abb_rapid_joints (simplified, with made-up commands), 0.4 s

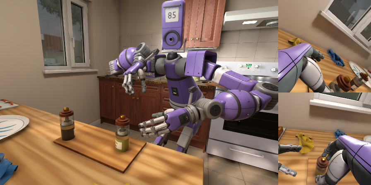R joints 115 13 -71 108 52 -90 96, 502 125 251, 0 38 -93, 100 -1 0, 50, tips 15 14 124, 23 79 125, 6 79 125, -10 40 66. L joints 32 72 -16 116 61 -11 84, 540 239 165, 37 -86 -34, -92 -40 -1, 96, tips 15 12 123, 21 -105 124, 4 -106 125, -12 -106 122. Torso joints 372. Base. Camera 871 561 368, -64 -74 -21, -76 65 3
T_ROB_R: MoveAbsJ [115.3,12.9,-71.1,107.7,51.7,-89.8,95.6], v10, fine, tool0;
T_ROB_R: g_MoveTo 50.4;
T_ROB_R: Set_thumb [15.4,13.8,124.3];
T_ROB_R: Set_index [23.5,79.3,125.3];
T_ROB_R: Set_middle [5.8,79.1,125.4];
T_ROB_R: Set_ring [-9.8,40.3,65.8];
T_ROB_L: MoveAbsJ [31.7,72.0,-15.8,115.6,60.8,-10.6,84.4], v10, fine, tool0;
T_ROB_L: g_MoveTo 96.0;
T_ROB_L: Set_thumb [14.9,12.2,122.8];
T_ROB_L: Set_index [20.7,-105.4,124.3];
T_ROB_L: Set_middle [4.3,-106.3,125.4];
T_ROB_L: Set_ring [-12.2,-106.3,122.0];
Set_torso [372.0];
Set_base [0.0,0.0,0.0];

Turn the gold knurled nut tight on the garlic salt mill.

Stop;
